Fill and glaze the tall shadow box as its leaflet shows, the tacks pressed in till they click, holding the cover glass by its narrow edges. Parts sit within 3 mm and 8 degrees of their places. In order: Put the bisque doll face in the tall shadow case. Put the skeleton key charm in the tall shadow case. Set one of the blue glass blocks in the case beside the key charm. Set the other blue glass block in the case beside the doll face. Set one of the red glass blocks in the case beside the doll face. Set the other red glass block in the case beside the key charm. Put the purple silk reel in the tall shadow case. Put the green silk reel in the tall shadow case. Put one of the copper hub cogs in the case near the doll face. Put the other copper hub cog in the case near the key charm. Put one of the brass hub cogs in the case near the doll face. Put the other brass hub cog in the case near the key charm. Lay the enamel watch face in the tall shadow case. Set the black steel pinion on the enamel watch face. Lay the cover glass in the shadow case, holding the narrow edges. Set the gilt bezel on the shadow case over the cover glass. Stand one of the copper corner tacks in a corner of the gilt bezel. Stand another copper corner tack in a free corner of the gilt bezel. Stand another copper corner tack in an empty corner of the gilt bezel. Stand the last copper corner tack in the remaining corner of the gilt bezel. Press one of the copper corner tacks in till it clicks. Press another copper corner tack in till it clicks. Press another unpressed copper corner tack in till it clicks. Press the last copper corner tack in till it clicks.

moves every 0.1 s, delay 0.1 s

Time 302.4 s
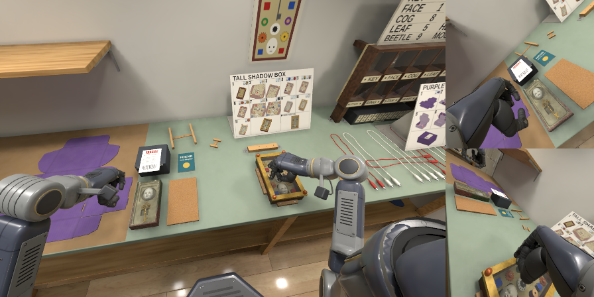C547 R543632344468594512426468559000t521544581i518546624m507544575r490540566l478539560e576631259 L423620312500600500502500400009t518470607i518436608m507456574r490460566l478461559e398618232

R493500544
R494499544i499501500
R494500543
R495503535e509485527
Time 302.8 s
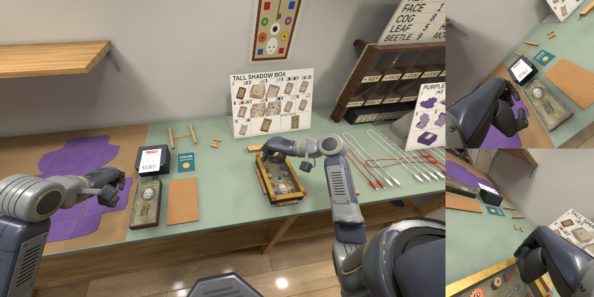C547 R540632362468594512426467559000t521544581i517547624m507544575r490540566l478539560e584624275 L423620312500600500502500400009t518470607i518436608m507456574r490460566l478461559e398618231

R497505523
R499506511
R500505502
R501504499
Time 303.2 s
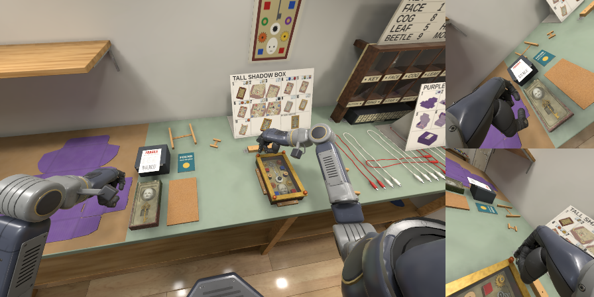C547 R539634371468594512426467559000t521544581i518545624m507544575r490540566l478539560e585621279 L423620311500600500502500400009t518470607i518436608m507456574r490460566l478461559e398618231

hold
hold
R500500499
hold
hold
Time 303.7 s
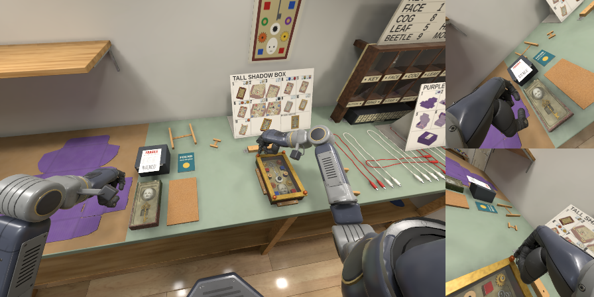C547 R539635371468594513426467559000t521544581i518545624m507544575r490540566l478539560e584622279 L423620311500600500502500400009t518470607i518436608m507456574r490460566l478461559e398618231

R499501499
R499502500
R499504500
R499505500
R499506499
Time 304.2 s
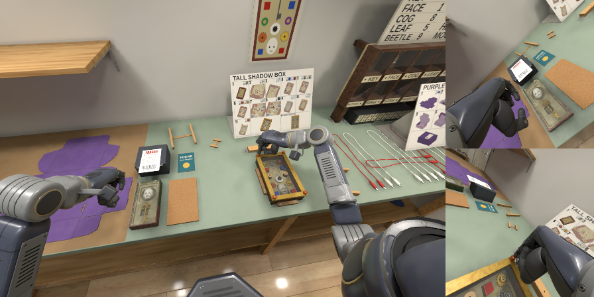C547 R539637371468594513426467559000t521544581i518545624m507544575r490540566l478539560e584622279 L423620311500600500502500400009t518470607i518436608m507456574r490460566l478461559e398618231

R500506499
R500507499i500502501
R500510499
R500512499i500503501
